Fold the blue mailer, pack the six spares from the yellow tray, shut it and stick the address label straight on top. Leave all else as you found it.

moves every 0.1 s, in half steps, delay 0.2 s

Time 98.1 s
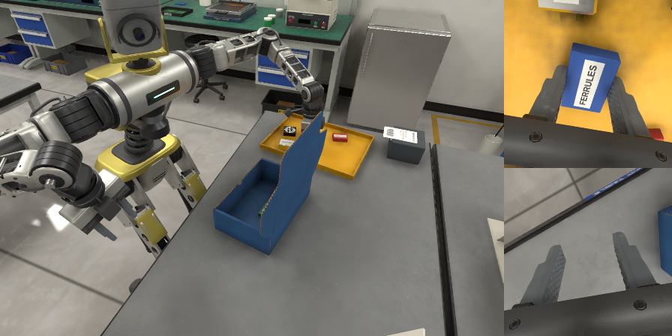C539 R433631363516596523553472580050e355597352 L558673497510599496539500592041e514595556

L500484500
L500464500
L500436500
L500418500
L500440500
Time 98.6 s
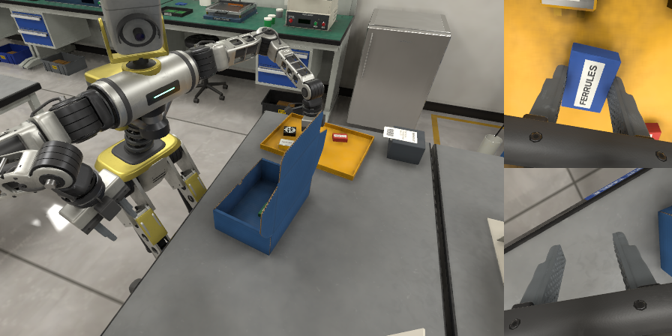C539 R433631363515596524553472580050e355597352 L558669497510599496539500592041e513594557

hold
hold
hold
hold
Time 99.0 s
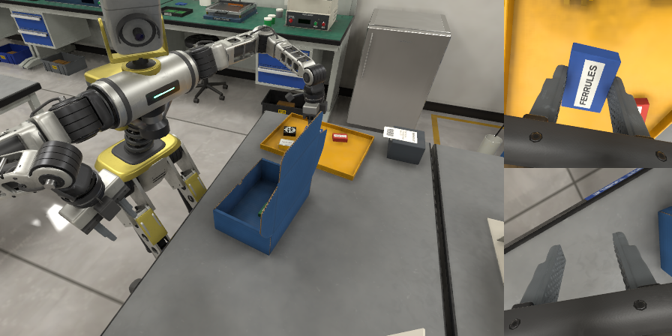C539 R433631363515596524553472580050e355597352 L558658497510599496539500592041e512594558

hold
L475474468500504500500
L451448439500506500500
L439438424500506500500e523472472
L438448423500506500500e529470466
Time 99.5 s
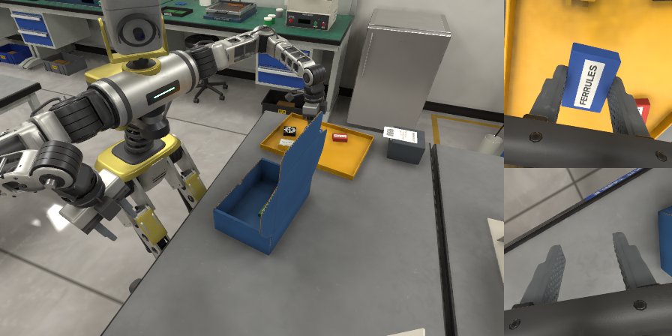C539 R433631363515596523553472580050e355597352 L556656495510599495540500592041e512593558

L435462419500508500500e534468453
L431478414499510502500
L431490411499508502500
L433498408499506502500
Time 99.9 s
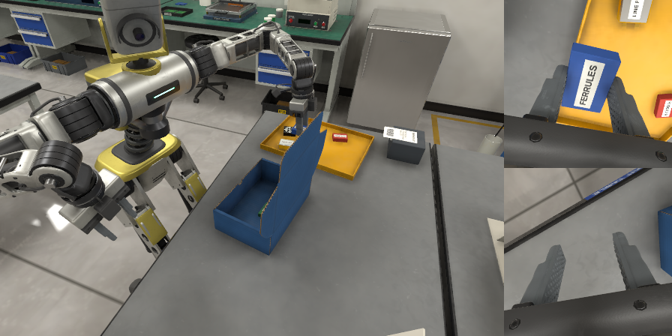C539 R433631363515596523553472580050e355597352 L543645478511599495545499589041e518587551

L434502406499504502500
L438504404e535466399
L440504403500502500500
L442506404
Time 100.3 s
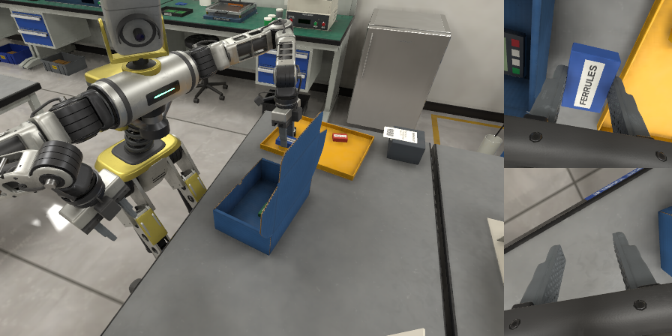C539 R433631363515596523553472580050e355597352 L529644459510599495549500587041e527581534

L442506404
L443504403
L443504403e493492384
L443506403497502501500e482490387
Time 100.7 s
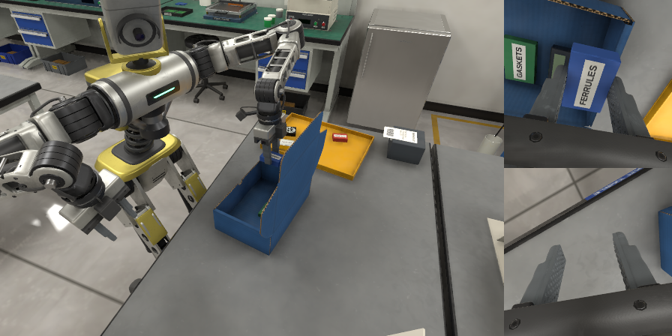C539 R433631363515596523553472580050e355597352 L516645439510599496550499587041e532576509

L442506404e476498392
L444510405
L452536418
L464566437
